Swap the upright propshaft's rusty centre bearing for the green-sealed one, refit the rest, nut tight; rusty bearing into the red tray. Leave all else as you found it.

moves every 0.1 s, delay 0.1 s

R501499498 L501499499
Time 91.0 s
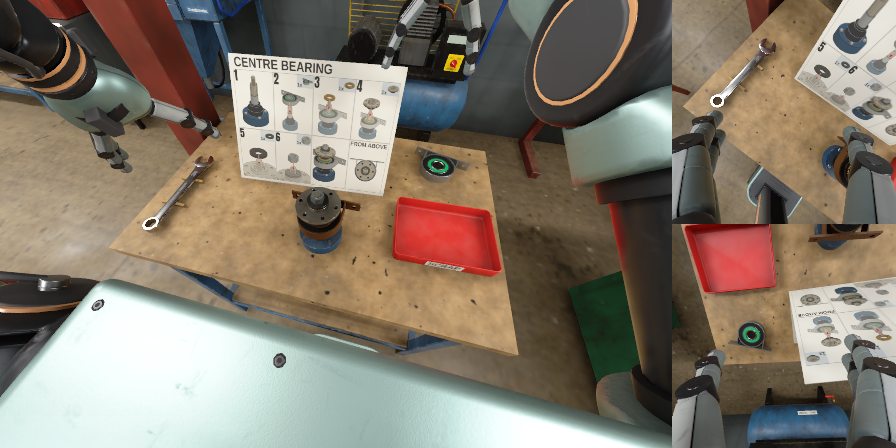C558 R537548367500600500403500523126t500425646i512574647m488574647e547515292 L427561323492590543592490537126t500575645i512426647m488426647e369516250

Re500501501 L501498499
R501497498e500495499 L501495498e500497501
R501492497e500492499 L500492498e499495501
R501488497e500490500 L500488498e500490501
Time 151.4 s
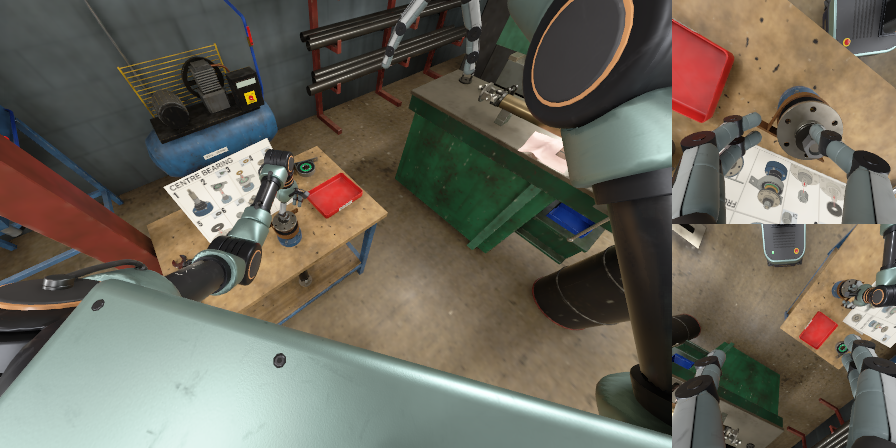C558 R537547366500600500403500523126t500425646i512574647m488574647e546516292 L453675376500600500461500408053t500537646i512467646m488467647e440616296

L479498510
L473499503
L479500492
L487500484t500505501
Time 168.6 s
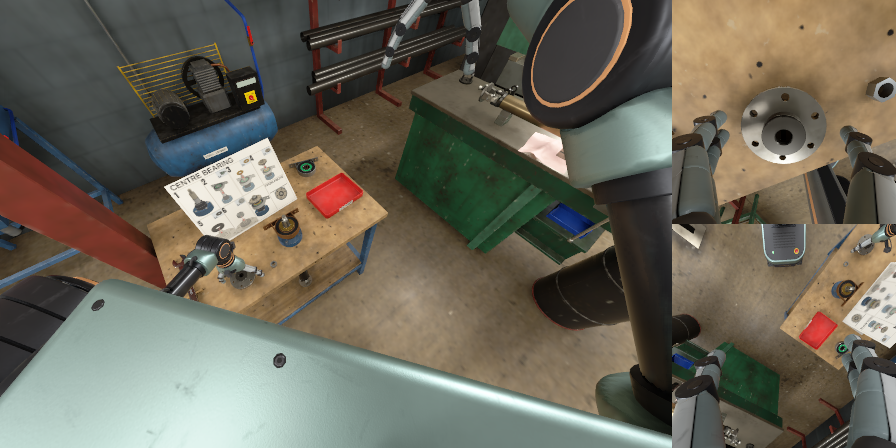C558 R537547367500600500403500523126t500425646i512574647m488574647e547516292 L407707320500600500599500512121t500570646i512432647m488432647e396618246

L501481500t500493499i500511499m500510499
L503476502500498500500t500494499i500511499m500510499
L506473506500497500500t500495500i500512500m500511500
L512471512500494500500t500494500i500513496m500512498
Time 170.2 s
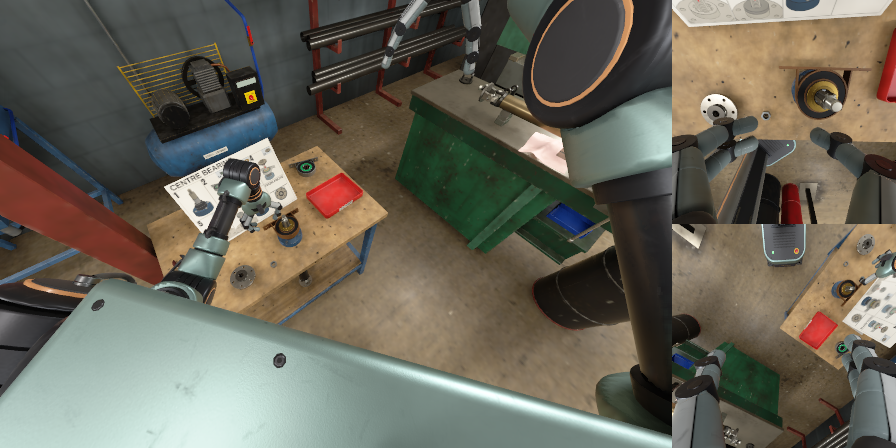C558 R537547366500600500403500523126t500425646i512574647m488574647e546516292 L435665355500600500579500561052t500535637i512466636m488466635e419622279

L522517523501490500500
L516523517501493500500t500502499
L510526511501495500500
L504527504
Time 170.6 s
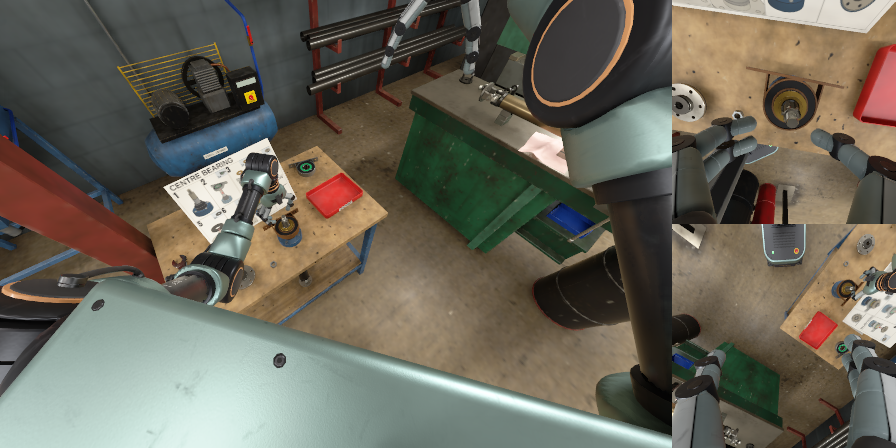C558 R537547366500600500403500523126t500425646i512574647m488574647e546515291 L444672366500600499569501572055t500536635i512465636m488464636e432620288

L502528500
L500526498
L500523498
L501519498
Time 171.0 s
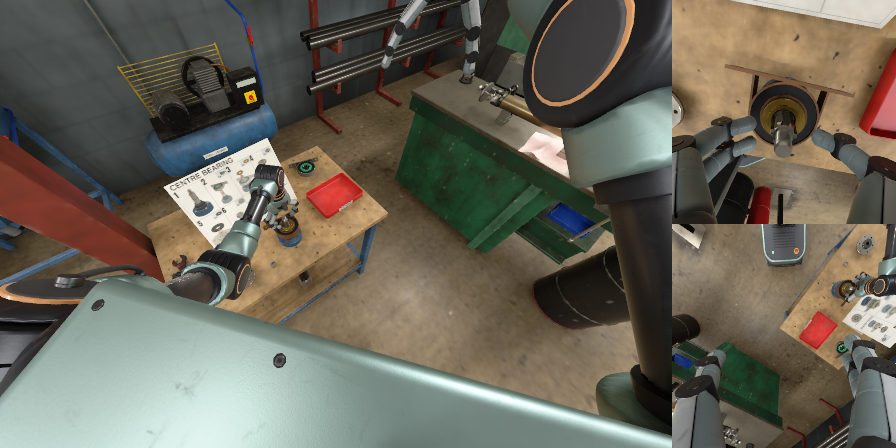C558 R537547366500600500403500523126t500425646i512574647m488574647e546515291 L445684368500600499568500573056t500537635i512464636m488464636e435620289

L501514499
L500508499
L500504499
hold
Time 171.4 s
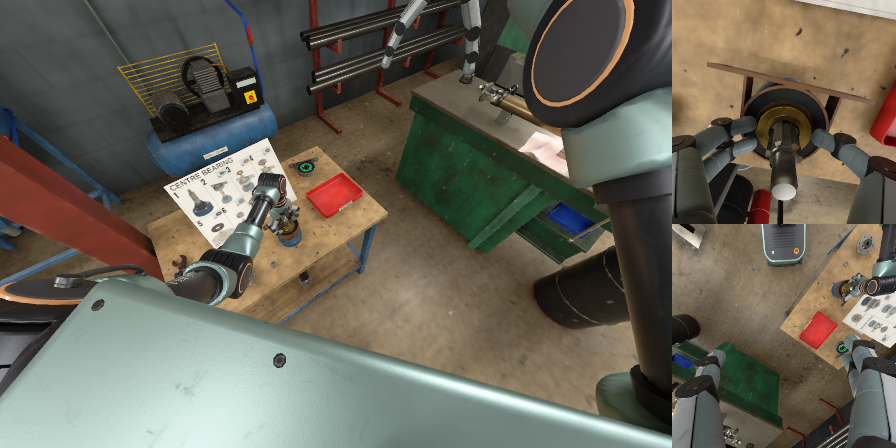C558 R537547366500600500403500523126t500425646i512574647m488574647e546515291 L445691368500600500568500573056t500537635i512464636m488464636e435619289

hold
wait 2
Lt500495495i500505495m500505495
hold
Lt500496497i500505496m500505496
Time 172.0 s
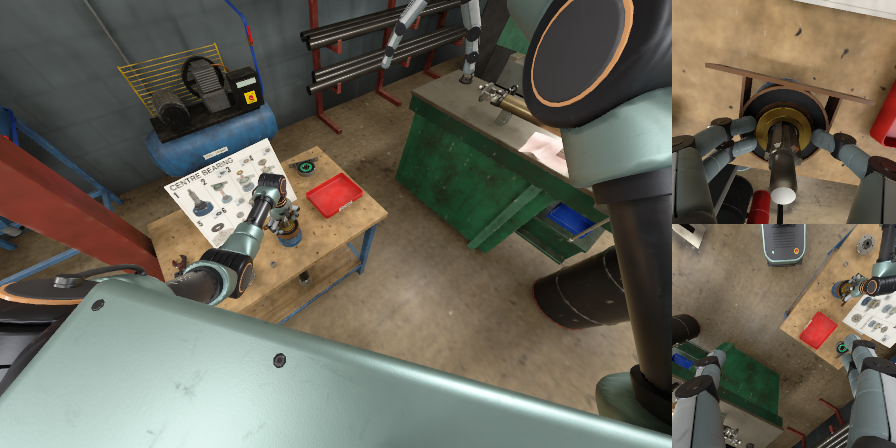C558 R537547366500600500403500523126t500425646i512574647m488574647e546516292 L445692368500600500568500573054t500536633i512465635m488465635e436619290

Lt500499502i500501501m500501501
Lt500499503m500501502
Lt500497500i500502500m500502500
hold
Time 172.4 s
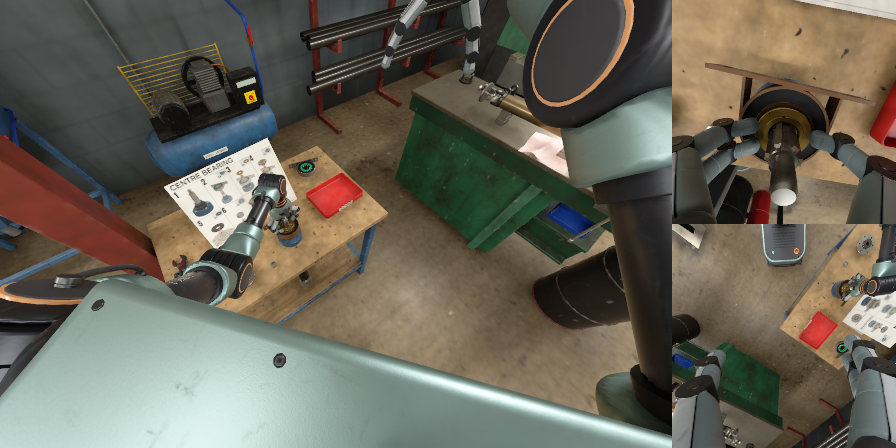C558 R537547366500600500403500523126t500425646i512574647m488574647e546516292 L445692368500600500568500573049t500534632i512468632m488468632e436619290

hold
L500499498i500502499
L500498498
hold
L500497498t500497499i500503499
hold
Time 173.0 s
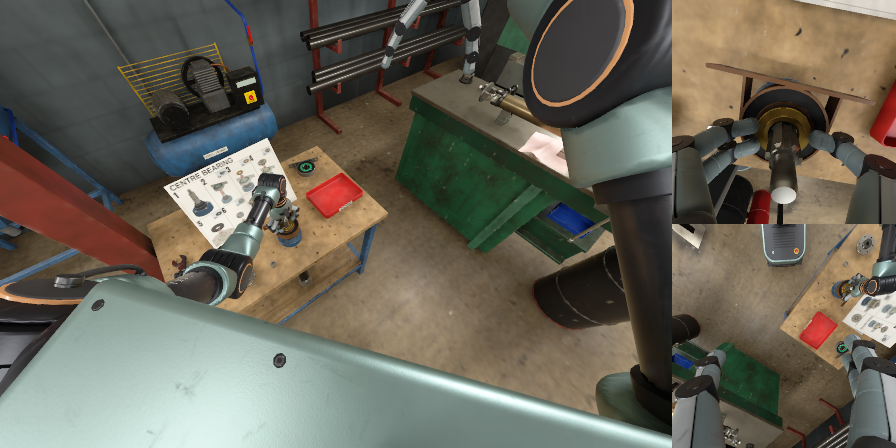C558 R537547366500600500403500523126t500425646i512574647m488574647e546515291 L445692368500600500568500573048t500533632i512468632m488468632e435620289

L501496499t500495499m500503499
L501496499t500495498i500504498
L501496499t500494498m500504499
L501496499i500505498m500505498
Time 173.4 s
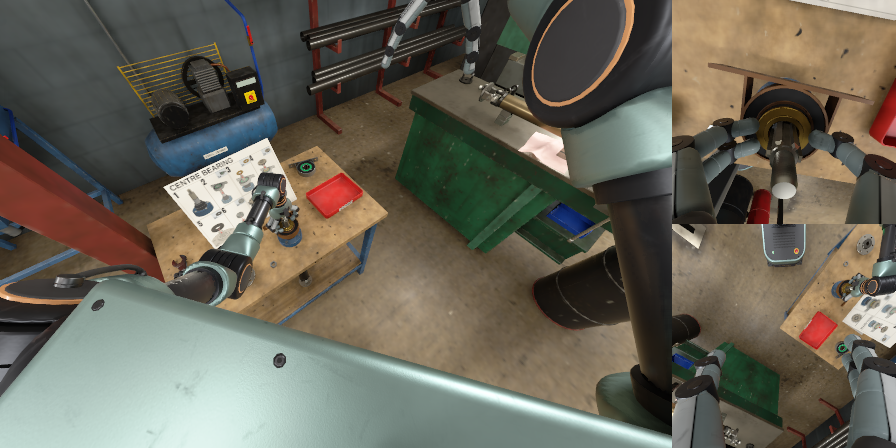C558 R537547366500600500403500523126t500425646i512574647m488574647e546515291 L445691368500600500568500573048t500533632i512468632m488468632e435620289

L500495499t500493497
L500495499t500492497i500506498m500506498
L501495498
L501496498
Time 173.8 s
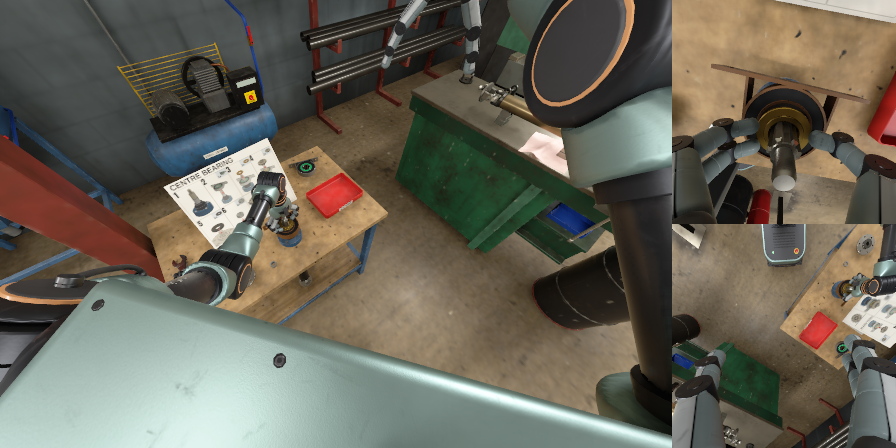C558 R537547366500600500403500523126t500425646i512574647m488574647e546515291 L445690368500600500568500573048t500533632i512468631m488468632e435620289

Lt500490496i500507498m500507498
hold
hold
L500495499t500489495i500509497m500509497
L500491499
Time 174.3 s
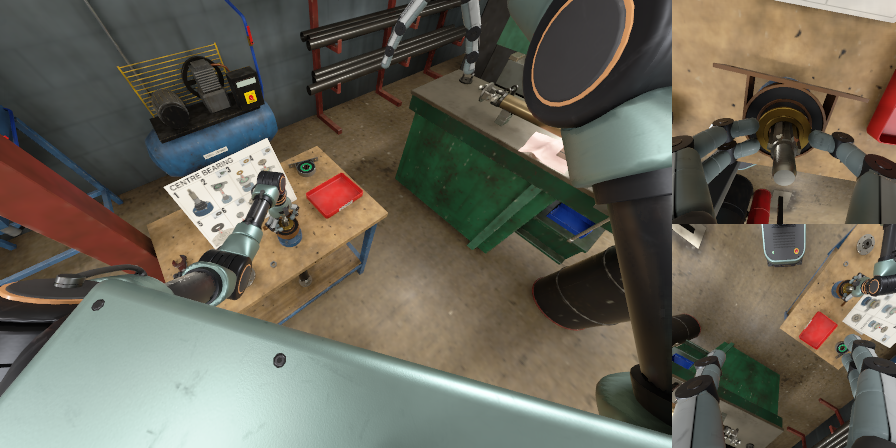C558 R537547366500600500403500523126t500425646i512574647m488574647e546515291 L445689368500600500568500573048t500533632i512468631m488468632e435620289

L501486499t500487495i500510497
L501482498
L501476498t500486494m500510496
L500474498
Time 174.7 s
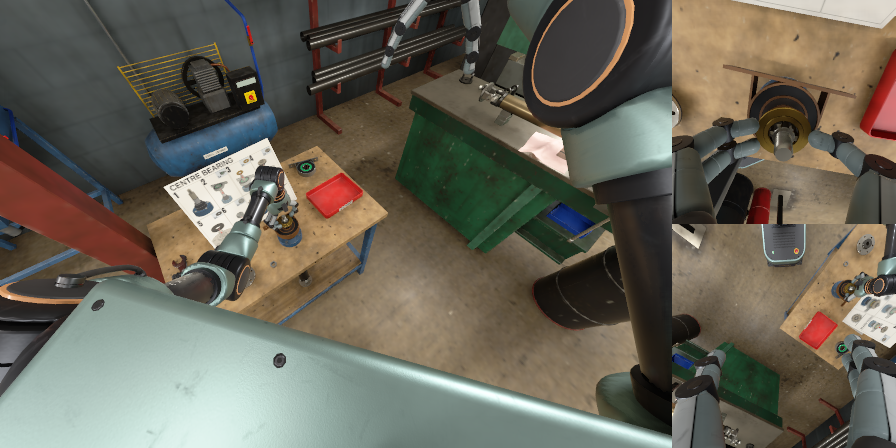C558 R537547366500600500403500523126t500425646i512574647m488574647e546515291 L445683368500600500568500573048t500533632i512468631m488468632e434620288

L499473497t500485493i500511496m500511496
L497473495500499501500
L492475488500498501500t500484493i500512496m500512496
L486478479500497500500
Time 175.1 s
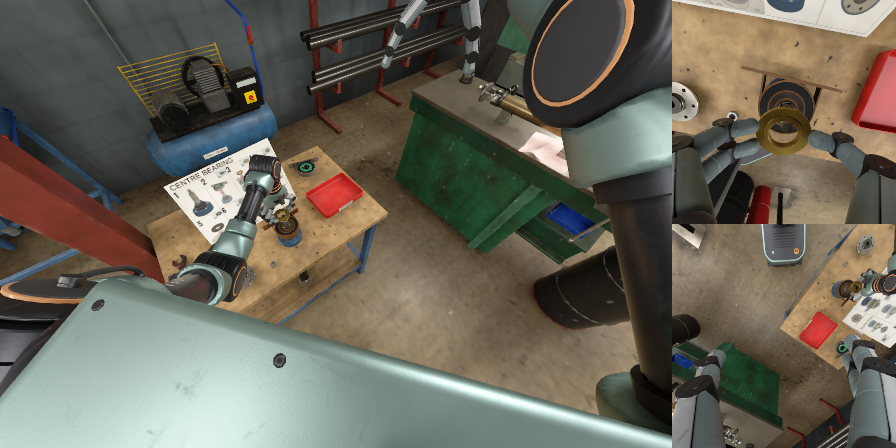C558 R537547366500600500403500523126t500425646i512574647m488574647e546515291 L444672366499600500567500574048t500533632i512468631m488468632e432620288

L478481468500495500500
L471483461499494500500
L469490461499494499500
L469498465500493499500
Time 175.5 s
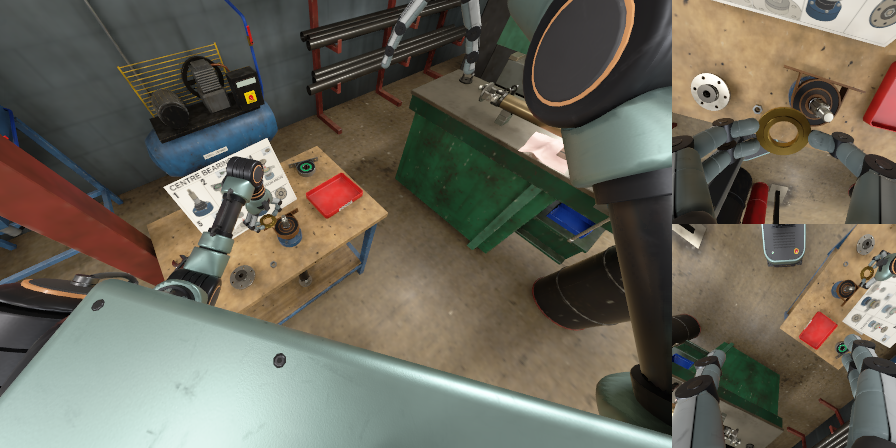C558 R537547366500600500403500523126t500425646i512574647m488574647e546515291 L434664353499600500562500579048t500533632i512468631m488468632e419622278

L473512475500493500500
L477525487499493500500
L481539499499493500500
L483548507500493500500
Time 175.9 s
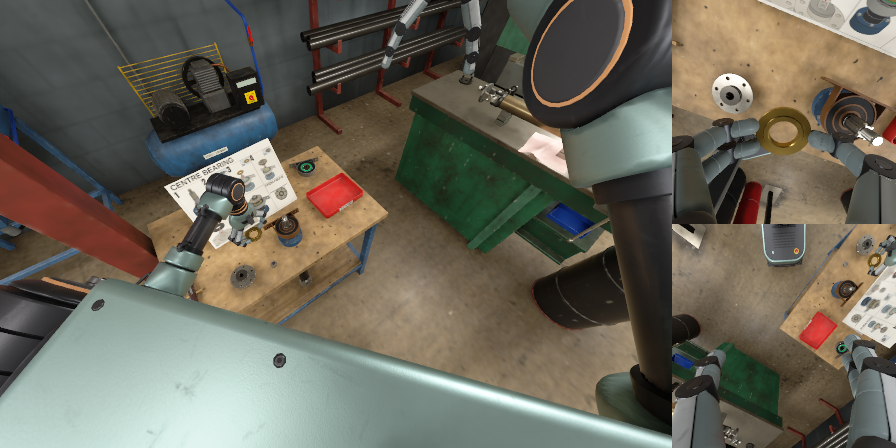C558 R537547367500600500403500523126t500425646i512574647m488574647e547516292 L423672344500600500553500585048t500533632i512468631m488468632e404620268

L485551509500493500500
L483553509500493500500
L485549508501494500500
L487544508501495501500
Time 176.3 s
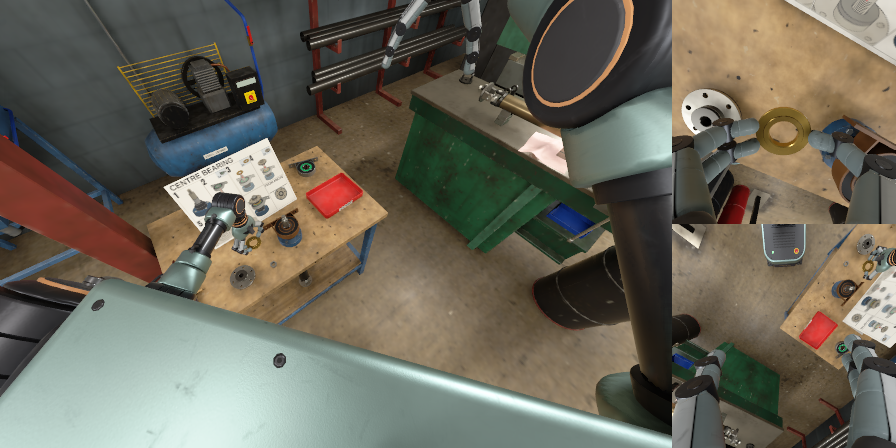C558 R537547366500600500403500523126t500425646i512574647m488574647e546516291 L415695348501600499544501590048t500533632i512468631m488468632e408621269

L491537506501496501500
L494529503501497501500
L498520501
L500512500
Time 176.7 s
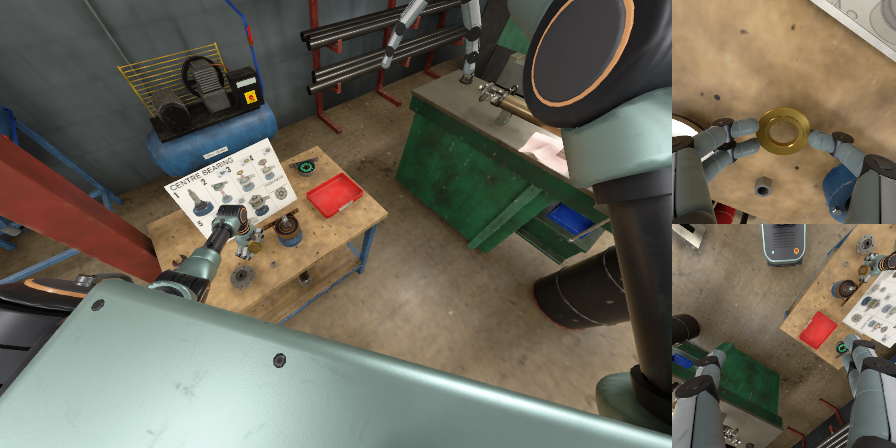C558 R537547366500600500403500523126t500425646i512574647m488574647e547516291 L411711350500600499539501592048t500533632i512468631m488468632e414621277

L501507499
L501503499
L500500499
hold
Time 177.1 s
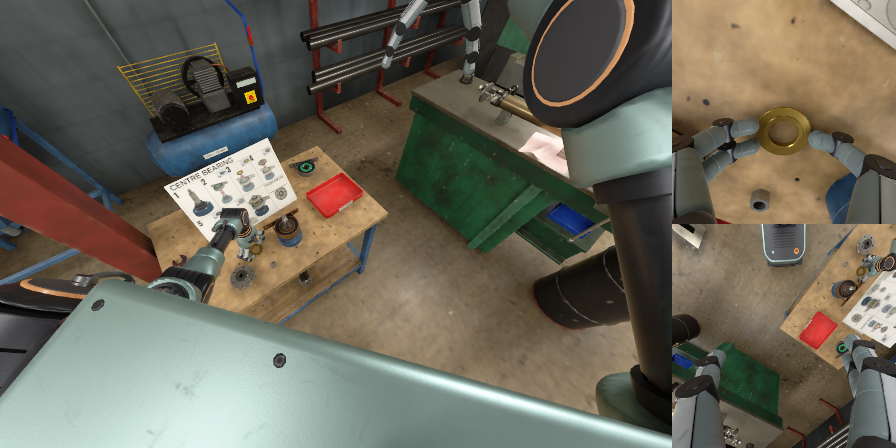C558 R537547366500600500403500523126t500425646i512574647m488574647e546516292 L411714351500600500539500592048t500533632i512468631m488468632e416621279

hold
Lt500483492i500512497
Lt500487494i500509497m500510497
Lt500496498i500503499m500503499
Lt500501501i500499501m500500501
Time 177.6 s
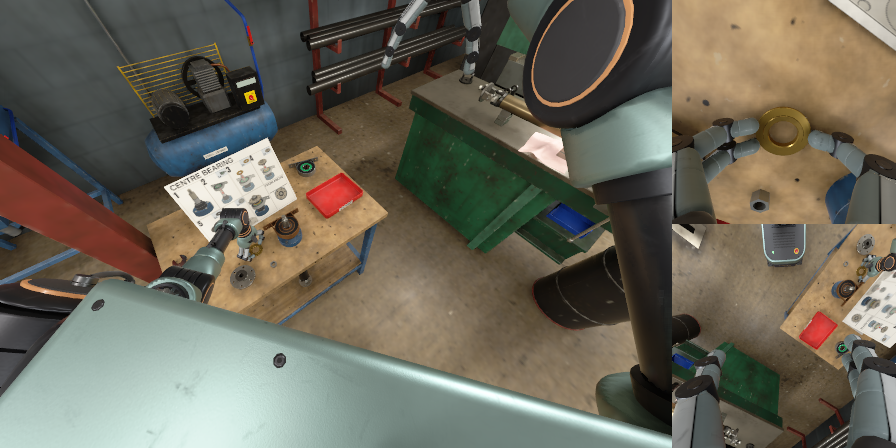C558 R537547366500600500403500523126t500425646i512574647m488574647e546516291 L411714351500600500539500592048t500533631i512468632m488468632e416621279

Lt500503503i500498503m500498503
Lt500503504i500497504m500497504
hold
L501499499i500499502m500499502
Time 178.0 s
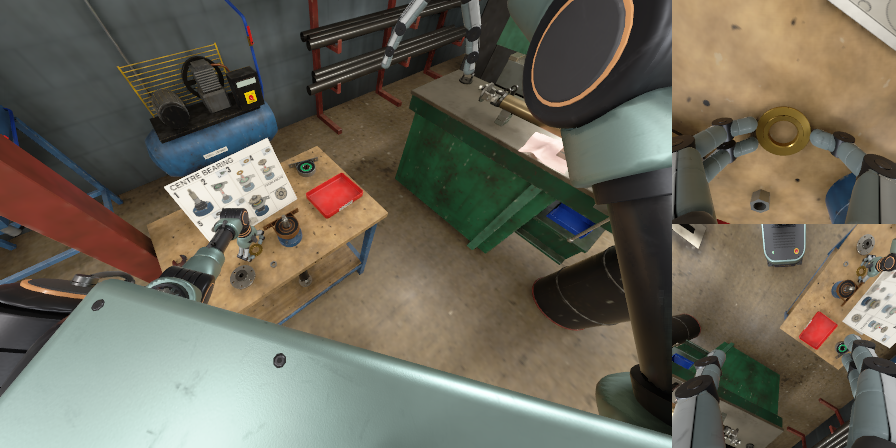C558 R537547366500600500403500523126t500425646i512574647m488574647e546516292 L411714351500600500539500592054t500536635i512465636m488465636e416621279

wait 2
Lt500501500
hold
Lt500502501
Lt500503501
Lt500505503i500496505m500496505
L501497499t500513510i500487511m500487511
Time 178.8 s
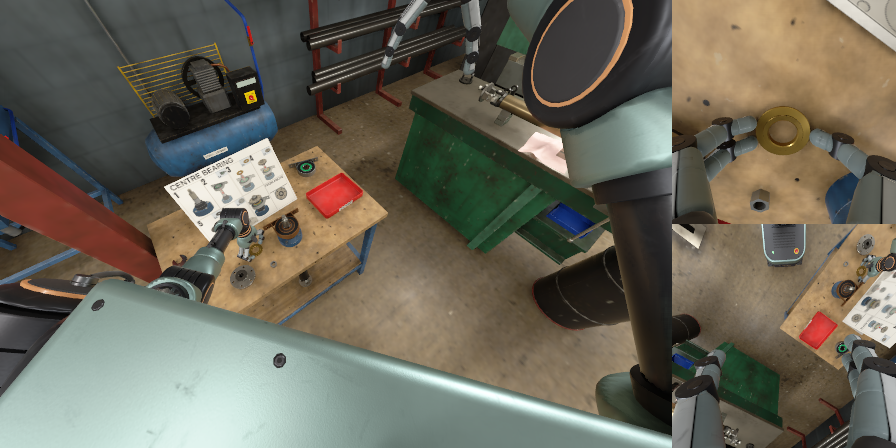C558 R537547366500600500403500523126t500425646i512574647m488574647e546516292 L411714351500600500539500592054t500536635i512464636m488465636e416621279

L501494498t500520510i500477510m500476510
L499491496t500525506i500471506m500470506
L498487496t500522502i500469500m500468500
L494478501502501501500t500517500i500481498m500479498
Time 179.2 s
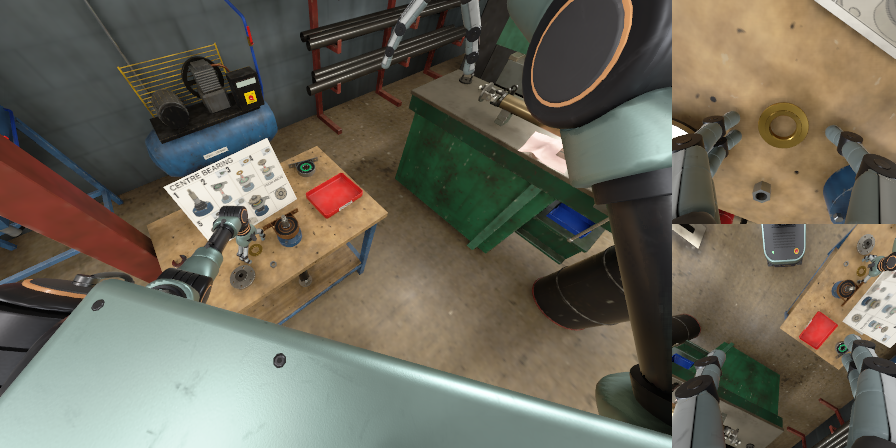C558 R537547366500600500403500523126t500425646i512574647m488574647e546516292 L411711351499600499539501592103t500560645i512439647m488439647e415621278

L489473501503503502500t500508500i500494499m500494499
L483469502505505503500i500502500m500502500
L480468504506506504500i500503501m500504501
L482469506507507506500
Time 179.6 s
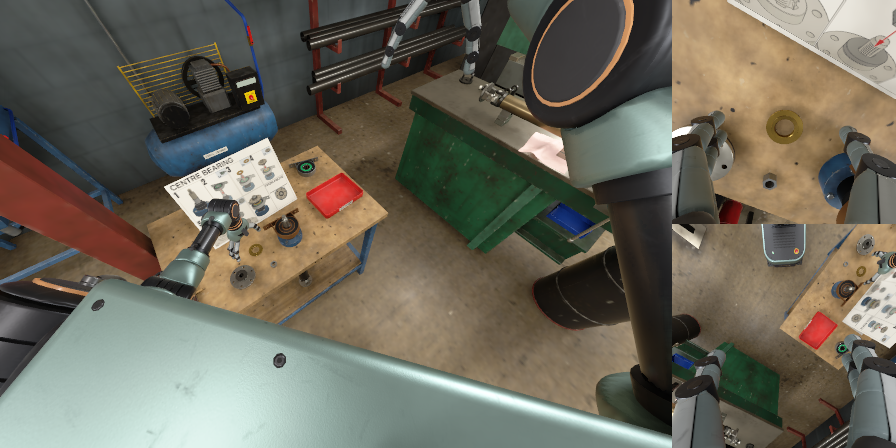C558 R537547366500600500403500523126t500425646i512574647m488574647e547516292 L405699352496600505544497590126t500571646i512429646m488428646e408620273

L490471509507508506500m500501500
L504472511506508506500i500501500m500501500
L517472513506507507500
L528474513507507507500
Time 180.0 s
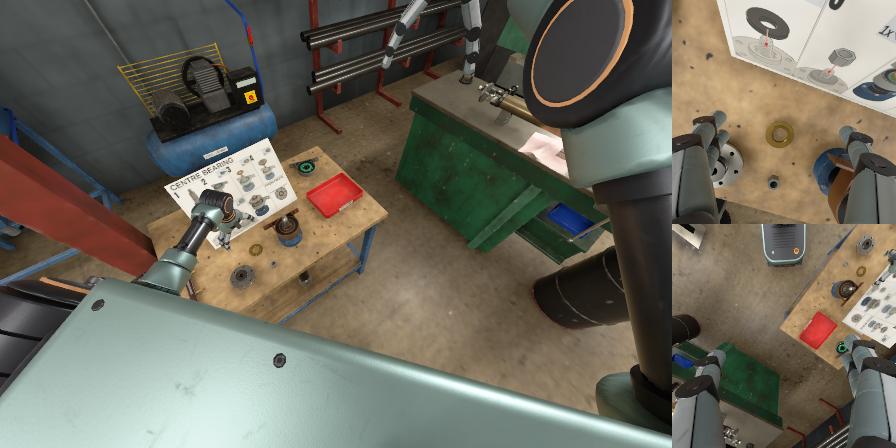C558 R537547366500600500403500523126t500425646i512574647m488574647e547516292 L403687357488598516554493584125t500571646i512430647m488430646e402618269

L533475514507508507500
L536475515506508508500
L535475514506507508500
L534477513506507507500
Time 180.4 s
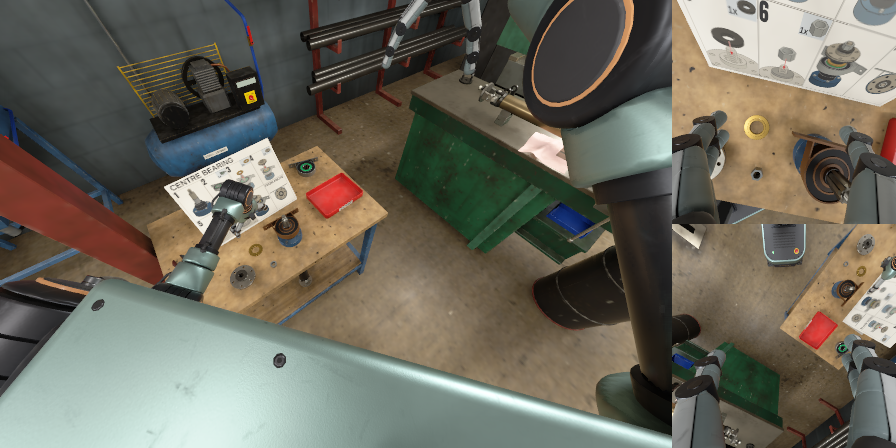C558 R537547366500600500403500523126t500425646i512574647m488574647e546516292 L416676364479594526564493576124t500571646i512430647m488430647e412623270

L535480513506507508500
L535490508506507509500
L534501503506507508500
L533514498505507508500
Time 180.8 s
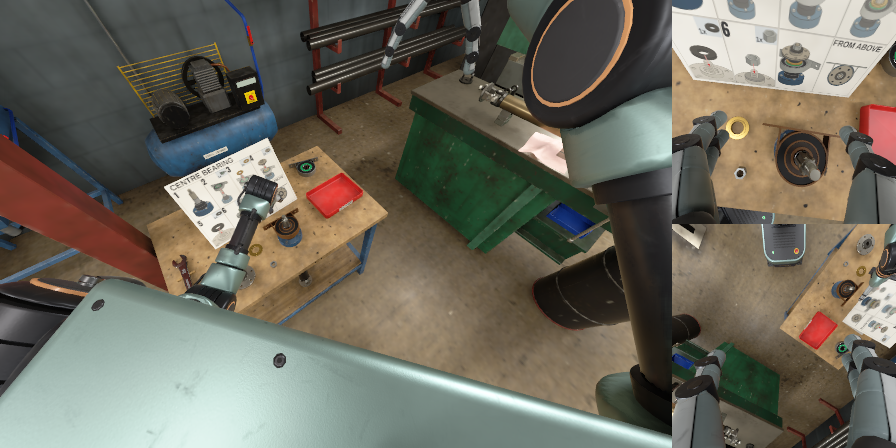C558 R537547366500600500403500523126t500425646i512574647m488574647e546516291 L431670369472589537573495569124t500571646i512430647m488430647e428627271

L531523494505506509500
L526527492505505508500
L520527493504504505500
L512526495502503503500
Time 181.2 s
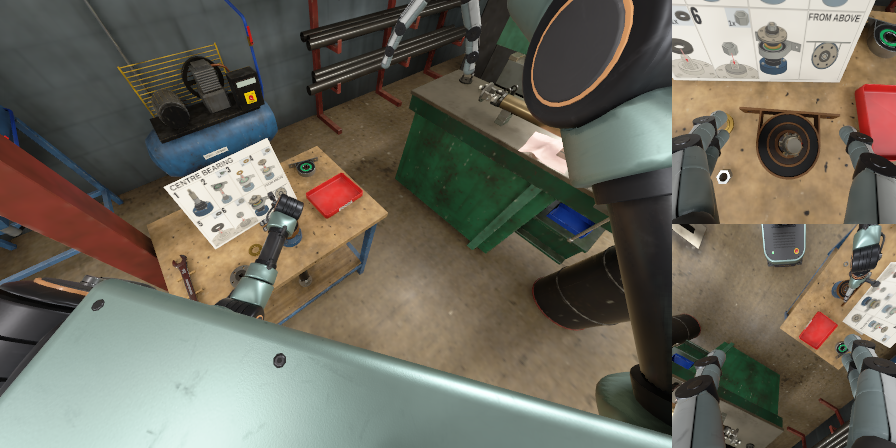C558 R537547366500600500403500523126t500425646i512574647m488574647e546516292 L442680368465582545578499562124t500571646i512430647m488430647e443630265

L506523498
L502520499
L500516499501500500500
L500511498
